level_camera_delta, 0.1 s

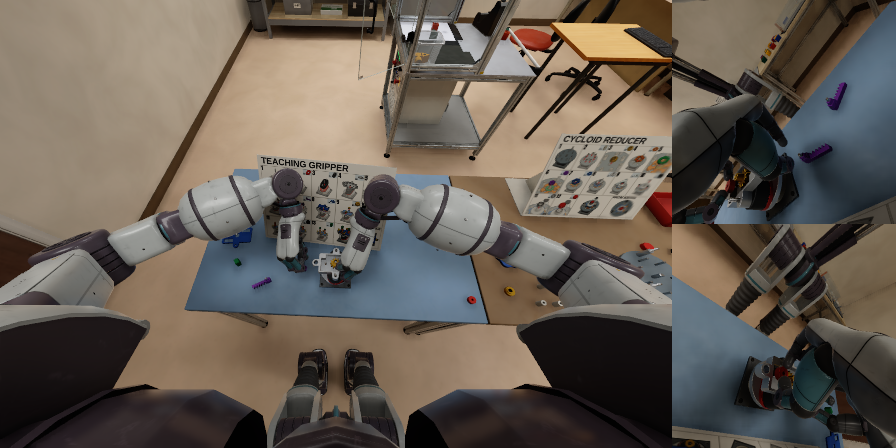R 24 642 234, -31 94 12, -30 2 -95, 7, tips 24 37 133, 27 74 136, 9 56 78. L -105 676 249, 31 94 -17, 15 13 98, 9, tips 21 -37 153, 23 -79 155, 9 -54 93. Base. Head 0 60. Camera 748, 0 87 50, 100 0 0

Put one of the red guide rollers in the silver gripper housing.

R500502500500500500493t500505498i500496498m500500500 L500500500500500500501t500499500i500501500m500500500 B500500500
